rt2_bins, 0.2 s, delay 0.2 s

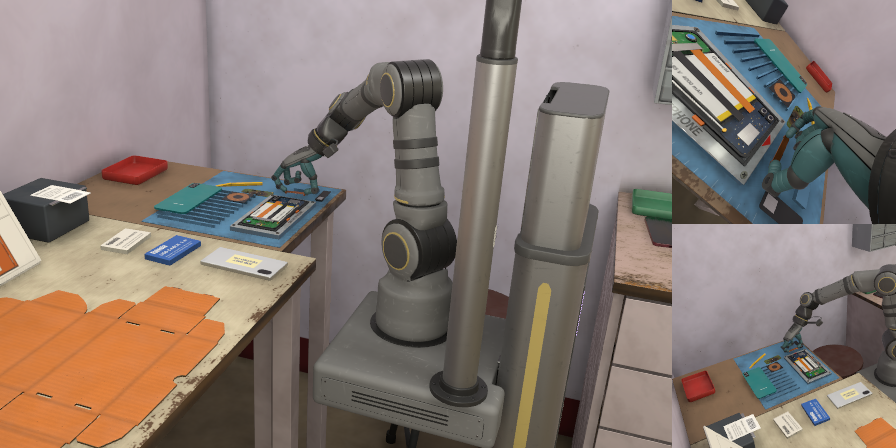R 395 -235 14, -1 3 -100, 100 7 -1, 25, tips 13 14 91, 13 65 92, 6 37 54. Base. Camera -214 1134 581, 32 -86 -39, -93 -36 3

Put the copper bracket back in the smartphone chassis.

0 128 140 135 128 128 126 224 128 128 128 128 128 128 128 128 128 128 128 128
